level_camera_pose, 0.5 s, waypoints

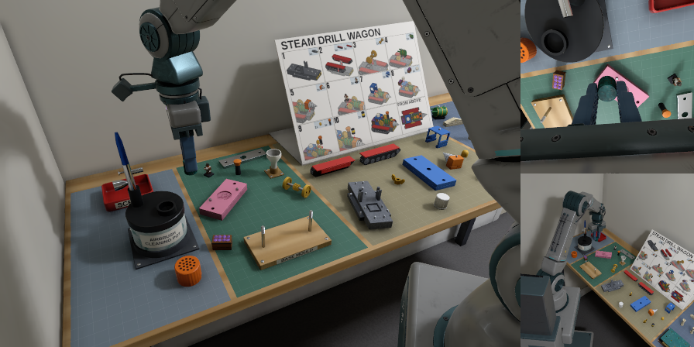R -139 337 562, 0 100 0, -31 0 95, 22. Base. Camera 1267, -2 55 84, 100 3 0
R465584391500600500469500595022 B500500500

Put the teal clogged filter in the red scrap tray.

R448592408500600500469500595012
